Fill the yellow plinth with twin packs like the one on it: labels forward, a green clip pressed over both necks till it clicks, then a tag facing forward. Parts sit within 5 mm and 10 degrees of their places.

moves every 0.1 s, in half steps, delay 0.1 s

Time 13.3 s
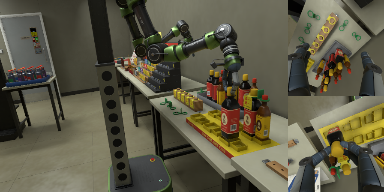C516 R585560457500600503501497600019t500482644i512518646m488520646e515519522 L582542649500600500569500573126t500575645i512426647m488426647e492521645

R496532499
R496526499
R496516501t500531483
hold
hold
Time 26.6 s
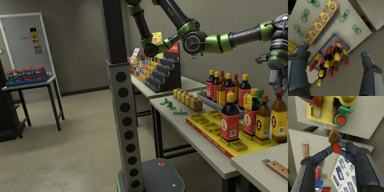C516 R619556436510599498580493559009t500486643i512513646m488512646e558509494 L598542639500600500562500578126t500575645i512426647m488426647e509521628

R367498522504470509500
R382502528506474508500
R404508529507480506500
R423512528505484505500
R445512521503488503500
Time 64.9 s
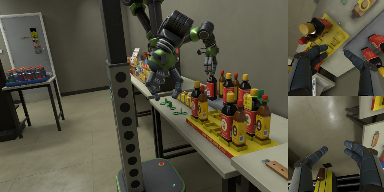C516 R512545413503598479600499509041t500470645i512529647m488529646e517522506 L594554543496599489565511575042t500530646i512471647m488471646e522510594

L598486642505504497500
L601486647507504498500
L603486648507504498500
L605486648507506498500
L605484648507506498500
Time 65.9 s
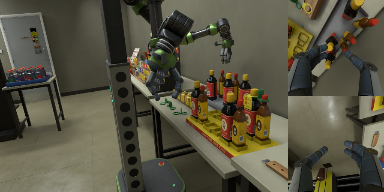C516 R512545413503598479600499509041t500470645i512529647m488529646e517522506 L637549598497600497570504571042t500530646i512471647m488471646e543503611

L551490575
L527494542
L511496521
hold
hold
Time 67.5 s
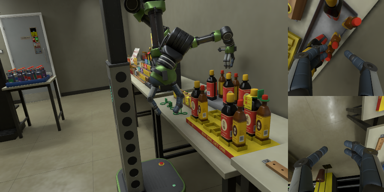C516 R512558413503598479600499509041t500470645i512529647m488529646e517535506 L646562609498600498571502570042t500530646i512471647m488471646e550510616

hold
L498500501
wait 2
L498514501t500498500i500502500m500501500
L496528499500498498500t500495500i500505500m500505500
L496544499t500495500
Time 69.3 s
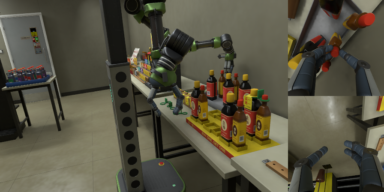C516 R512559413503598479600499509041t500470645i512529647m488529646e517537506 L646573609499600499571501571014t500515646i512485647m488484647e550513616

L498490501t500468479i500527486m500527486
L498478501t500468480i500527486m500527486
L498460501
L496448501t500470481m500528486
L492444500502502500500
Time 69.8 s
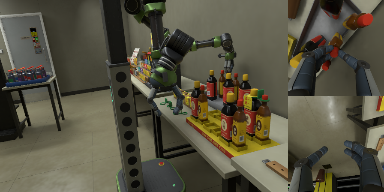C516 R512559413503598479600499509041t500470645i512529647m488529646e517537506 L646570609499600499571502571009t500512644i512486646m488485646e549513616

L484448496501504502500
L477456492503506503500
L468462488503510505500
L453464482505514505500
L437464474506520508500
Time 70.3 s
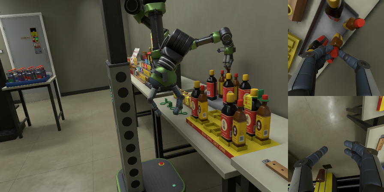C516 R512559413503598479600499509041t500470645i512529647m488529646e517537506 L644562608498600500573501568009t500512644i512486646m488485646e548514615

L419460463506526510500
L403460451507532512500
L404464439505534512500
L411472428504536509500
L428482411500538506500
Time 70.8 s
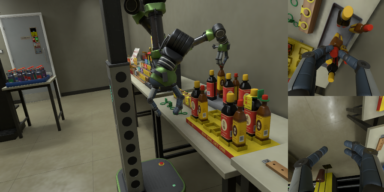C516 R512559413503598479600499509041t500470645i512529647m488529646e517537506 L628555601493600506584503555009t500512644i512486646m488485646e538522613

L440490394497540503500
L449496376494542500500t500470482i500528485
L454496363492544500500
L456498357490544498500
L461498354490544498500
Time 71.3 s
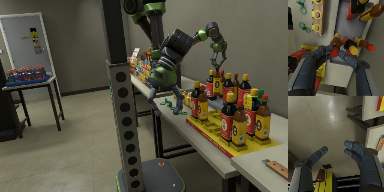C516 R512559413503598479600499509041t500470645i512529647m488529646e517537506 L615553580492599507595505529009t500512644i512486646m488485646e530525608

L461500352492546498500
L463500352494546500500
L463500352496546501500
L463500352495546503500
L464500350495546503500
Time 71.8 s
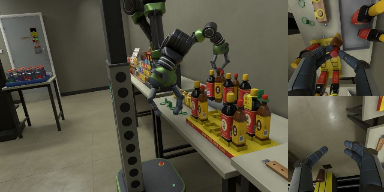C516 R512559413503598479600499509041t500470645i512529647m488529646e517537506 L607554551494600504600506498009t500512644i512486646m488485646e527523599

L462500350495544505500
L463500352497544505500
L463500352497544505500
L461500352497546505500
L459500353497546505500t500471483m500528485
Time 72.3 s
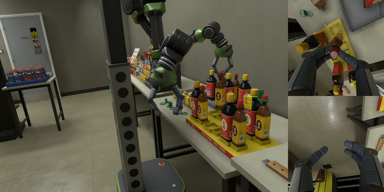C516 R512559413503598479600499509041t500470645i512529647m488529646e517537506 L599554521492600505594509468009t500512644i512486646m488485646e529516585

L454500356497544505500
L450504364495542503500
L447506377494538499500
L445510393493534494500
L447514414494528492500
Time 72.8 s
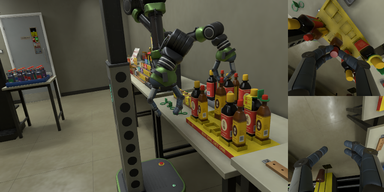C516 R512559413503598479600499509041t500470645i512529647m488529646e517537506 L590556493491599506580511441009t500512644i512486646m488485646e530504570

L455516433496522493500
L466514454497514495500
L476510471497510495500
L487504484
hold
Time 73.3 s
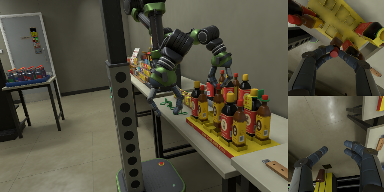C516 R512559413503598479600499509041t500470645i512529647m488529646e517537506 L581559479495600504571506429009t500512644i512486646m488485646e526499564

hold
hold
hold
hold
hold
L495496503
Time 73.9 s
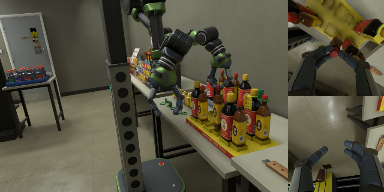C516 R512559413503598479600499509041t500470645i512529647m488529646e517537506 L581559478496600504570505429009t500512644i512486646m488485646e526499564

hold
hold
L497496503
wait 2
L497506503
L495518503500502500500t500472484m500529484
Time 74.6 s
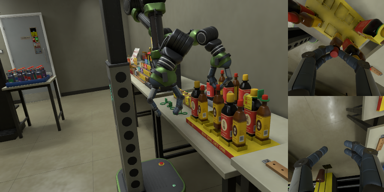C516 R512559413503598479600499509041t500470645i512529647m488529646e517537506 L581559479496600504570505429009t500512644i512486646m488485646e526499564

L497530503500502502500
L500534502
L502534500501500502500
L500530500
hold
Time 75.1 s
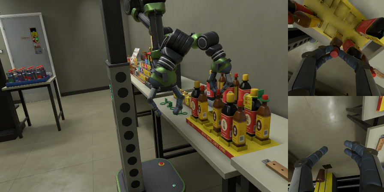C516 R512559413503598479600499509041t500470645i512529647m488529646e517537506 L581566479495600504569507428009t500512644i512486646m488485646e527498563

L498508501
hold
L497498503
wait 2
Lt500485494i500515494m500516494
L497494503t500500501i500501500m500501500
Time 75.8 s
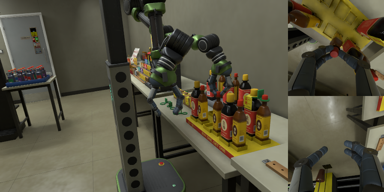C516 R512559413503598479600499509041t500470645i512529647m488529646e517537506 L581568479495600505569507428010t500512644i512486646m488485646e527496562

L497482503t500501500i500499500m500499500
L497470503t500502499i500497499m500497499
L502454507500498502500t500503499i500497499m500497499
L508444517500494502500t500508500i500492500m500493500
L525450541503484505500t500517501i500484501m500484501
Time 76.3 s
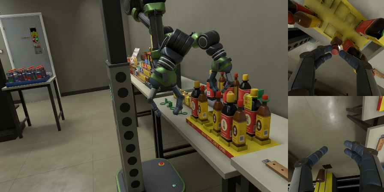C516 R512559413503598479600499509041t500470645i512529647m488529646e517537506 L581563479495600504569507428017t500517644i512482646m488482646e527497563

L540460570505474505500t500515501m500487501
L556478605505462503500m500491500
L566490630504454501500t500505500
L570498648505448497500
L568502655503444495500
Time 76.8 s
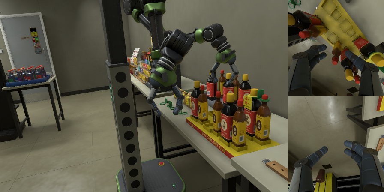C516 R512559413503598479600499509041t500470645i512529647m488529646e517537506 L592557495491600505583510445048t500533645i512467647m488468647e530503570

L565504659503442495500
L565506659502442492500
L565506659502442492500
L565508659502442492500
L564508661501442494500
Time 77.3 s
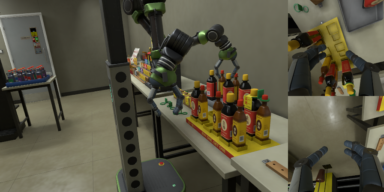C516 R512559413503598479600499509041t500470645i512529647m488529646e517537506 L607558526494600503598506482050t500534645i512467647m488467647e531515585

L564506661501442494500
L564506661501440494500
L565506659501440494500
L565508659501440494500
L565506657501442494500
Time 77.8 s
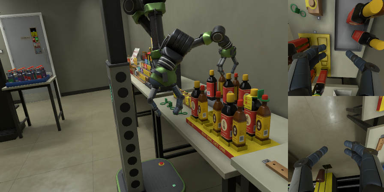C516 R512559413503598479600499509041t500470645i512529647m488529646e517537506 L623560560497600501596503526050t500534645i512467647m488467647e535519599

L560508647501446494500
L551506631499452496500
L538504601499464496500
L525502570499476498500
L513500538500486498500
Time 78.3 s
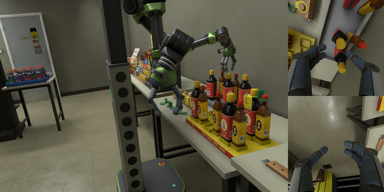C516 R512559413503598479600499509041t500470645i512529647m488529646e517537506 L634562582499600500585501553050t500534645i512467647m488467647e540518606

L506500518
hold
hold
hold
L496512501t500496500i500505500m500504500
L496526501t500495500m500505500
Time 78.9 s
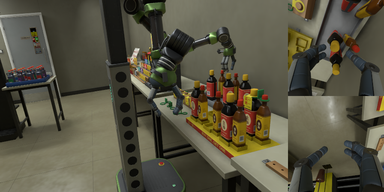C516 R512559413503598479600499509041t500470645i512529647m488529646e517537506 L636562585500600500582500557050t500534645i512467647m488467647e541518607

L496542501i500505500m500505500
L496548501t500495500i500506500m500505500
L496546501t500495500i500506500m500505500
L498538501t500495500i500505500m500505500
L498524501t500495500i500506500m500505500
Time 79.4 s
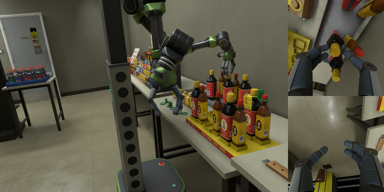C516 R512559413503598479600499509041t500470645i512529647m488529646e517537506 L635569585500600500582500557035t500527645i512475647m488474647e541518608

Lt500496500i500506500m500505500
Lt500496500i500506500m500505500
Lt500496500i500501500m500500499
Lt500494498i500505498m500505498
Lt500481491i500517493m500516494
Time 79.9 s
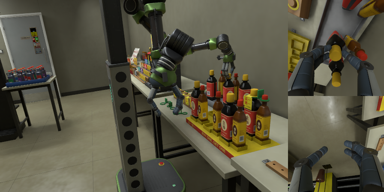C516 R512559413503598479600499509041t500470645i512529647m488529646e517537506 L635572585500600500582500557025t500521646i512480647m488479646e540518608

L498490501t500469483i500528487m500527489
L498478501t500467480i500530485m500529487
L498458501t500468481
L498444500t500468482i500529486m500529487
L493438494500504500500t500469483
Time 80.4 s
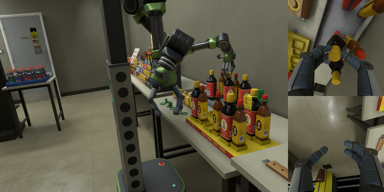C516 R513559413503598479600499509041t500470645i512529647m488529646e517537506 L635570586500600500582500557019t500518643i512482646m488480646e540518608

L491444487500506500500
L485452480500510500500
L481462470500512500500
L474466456500516500500
L468468440500522500500
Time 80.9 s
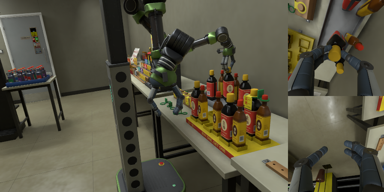C516 R512559413503598479600499509041t500470645i512529647m488529646e517537506 L633561582500600500585500553019t500518643i512482646m488480646e540518607

L457468419500530500500
L447468398500538500500
L439472381500544500500
L434478370500548500500
L431484365500552502500
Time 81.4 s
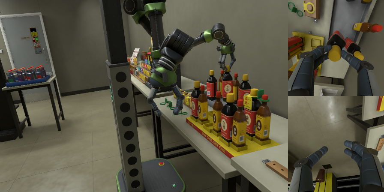C516 R512559413503598479600499509041t500470645i512529647m488529646e517537506 L624556564500600501595500532019t500518643i512482646m488480646e535520602

L430488362500552502500
L428490362500554500500
L428492360498554500500
L428492360498554500500
L430492362498552500500
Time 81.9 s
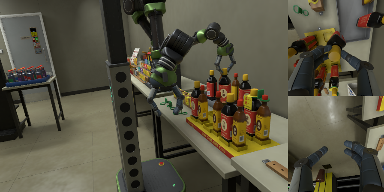C516 R512559413503598479600499509041t500470645i512529647m488529646e517537506 L609554537500600501600500496019t500518643i512482646m488480646e529520593

L432492371500550500500
L437494383498546500500
L445494401498540500500
L450496419498532500500
L458494438500526500500
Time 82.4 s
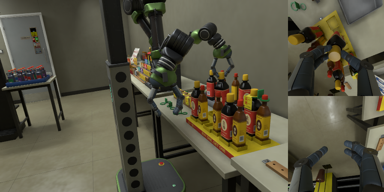C516 R512559413503598479600499509041t500470645i512529647m488529646e517537506 L596554513500600501593501464019t500518643i512482646m488480646e525517584

L465494450500522500500
L469496459500518500500
L470498464500518500500
L469498467500516502500
L466498471500516502500
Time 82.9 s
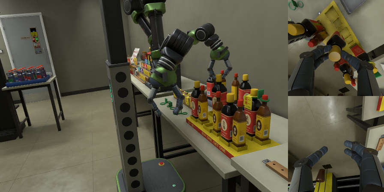C516 R512559413503598479600499509041t500470645i512529647m488529646e517537506 L589555503500600502587501451019t500518643i512482646m488480646e523515580

L466498473500516502500t500470484i500530485m500530486
L465500475500516502500
L465504475501516502500
L463506474501514502500
L465506475500514502500
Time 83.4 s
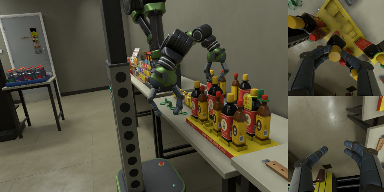C516 R512559413503598479600499509041t500470645i512529647m488529646e517537506 L582556497498600502580503441019t500518643i512482646m488480646e521515578

L467508475500512502500
L472506479498510501500
L478506482498508500500
hold
hold
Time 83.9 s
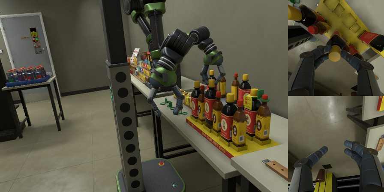C516 R512559413503598479600499509041t500470645i512529647m488529646e517537506 L577558493498600502576503435019t500518643i512482646m488480646e520515577

L496496501500502500500
L498494501
hold
hold
L496498499500504500500
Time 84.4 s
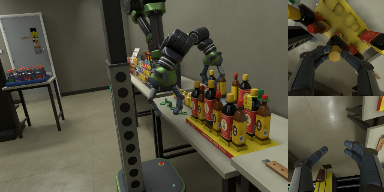C516 R512559413503598479600499509041t500470645i512529647m488529646e517537506 L577558493498600502576503435019t500518643i512482646m488480646e520515576

L496504499500508500500
L495512497500510500500
L496520499
L497526503498504500500
L500526506498502501500
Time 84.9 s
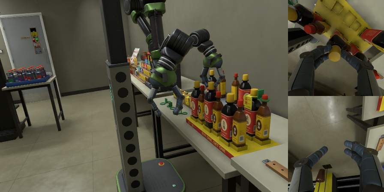C516 R512559413503598479600499509041t500470645i512529647m488529646e517537506 L577561492498600502572503431019t500518643i512482646m488480646e520515576

L500524508
L501520504498500501500
L499514504
hold
hold
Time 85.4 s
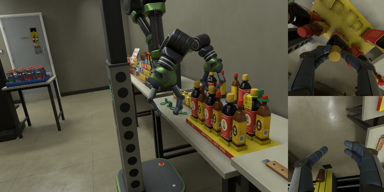C516 R512559413503598479600499509041t500470645i512529647m488529646e517537506 L577566493497600501572503431019t500518643i512482646m488480646e520516578

hold
L496500501t500484494i500516494m500516494
L496496501t500500501i500501500m500501500
L496484501t500501500i500499500m500499500
L497470503t500502499i500497500m500497500
L499454504t500502499i500497500m500497500
L500444508500498500500t500507500i500491500m500493500
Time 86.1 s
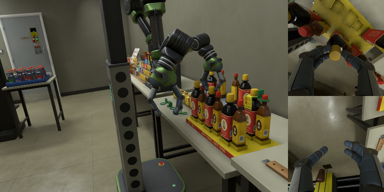C516 R512559413503598479600499509041t500470645i512529647m488529646e517537506 L577565493497600501572503431025t500521644i512480647m488478646e520516578

L504450517500496500500t500509501
L508462527500492502500t500506501i500494500
L512476536500490502500t500503501
L515484539500488502500
L514490541501488502500
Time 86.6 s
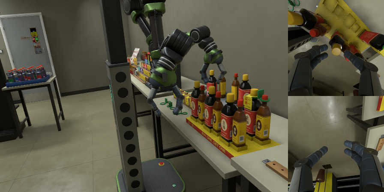C516 R512559413503598479600499509041t500470645i512529647m488529646e517537506 L579556496496600500574503433041t500530645i512471647m488472646e520516579

L516492541501488502500
L514494541501488502500
L514496541500488500500
L514498541500488500500
L514498543500488500500
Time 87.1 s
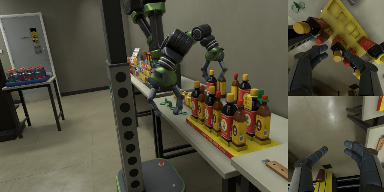C516 R512559413503598479600499509041t500470645i512529647m488529646e517537506 L582555504495600500580504440042t500530645i512471647m488471646e521518582

L514498541501488502500
L516498543501488502500
L516500543501488502500
L514500543500488500500
L515500545500488500500
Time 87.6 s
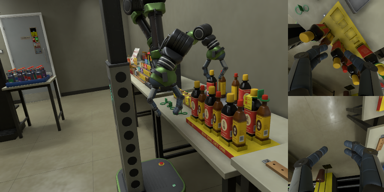C516 R512559413503598479600499509041t500470645i512529647m488529646e517537506 L586555512494600500584506447042t500530645i512471647m488471646e522520586

L516500551500486500500
L520500561502482500500
L523502574502476500500
L530504592502470499500
L536504610502466499500
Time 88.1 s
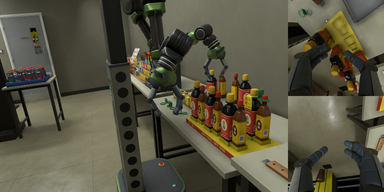C516 R512559413503598479600499509041t500470645i512529647m488529646e517537506 L590555522493600500590506456042t500530645i512471647m488471646e522523591

L543506633502458499500
L548506651503452497500
L551508664503448497500
L554508669503446497500
L554508670503444497500
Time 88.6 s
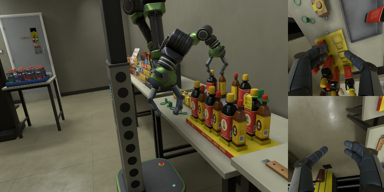C516 R512559413503598479600499509041t500470645i512529647m488529646e517537506 L600557547495600499599505484042t500530645i512471647m488471646e522527602

L554510670502444499500
L556508671502444499500
L556510671502444499500
L555508673505444497500
L555508673503444497500
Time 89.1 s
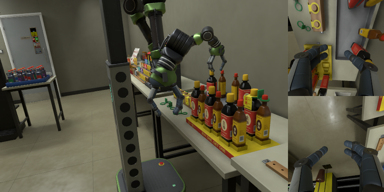C516 R512559413503598479600499509041t500470645i512529647m488529646e517537506 L613559580496600498597504522042t500530645i512471647m488471646e524529612

L555508673503444497500
L554508670502446499500
L550508659502448499500
L546506646502454499500
L535504614502464499500
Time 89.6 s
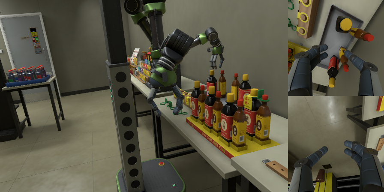C516 R512559413503598479600499509041t500470645i512529647m488529646e517537506 L626561614498600498582503557042t500530645i512471647m488471646e531527621

L523502580500474498500
L511500544
L503500521
hold
hold
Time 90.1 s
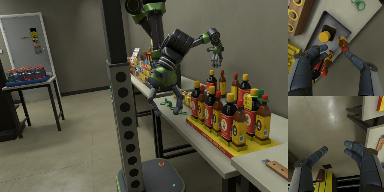C516 R512559413503598479600499509041t500470645i512529647m488529646e517537506 L632562629498600498571502571042t500530645i512471647m488471646e536524625

hold
hold
R497488503e500490500 L498490501e502490499
R498474501e500474500 L498474501e502474499
R498454501e500458498 L498452500e502456499
R498438501e501446496 L498436500e504446499
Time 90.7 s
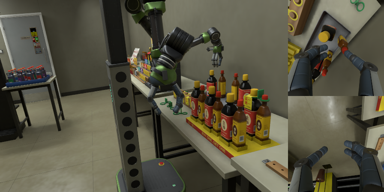C516 R512557413503598479600499509041t500470645i512529647m488529646e517536506 L632560630499600499571502571042t500530645i512471647m488471646e536523625

R498432501e501444496 L498432501e504442499
R498434501e501444496 L498436501e504442499
R498440501e500444498 L498440501e502444499
R498446501e500444500 L498444501e502444499
R498454501e499444504 L498454501e500444500
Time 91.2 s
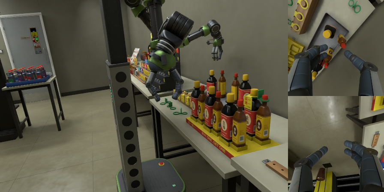C516 R512544413503598479600499509041t500470645i512529647m488529646e517525505 L632547630499600498571502571042t500530645i512471647m488471646e537512625

R496470501e499458506 L496470501e498458500
hold
hold
L498498501
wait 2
B503500500
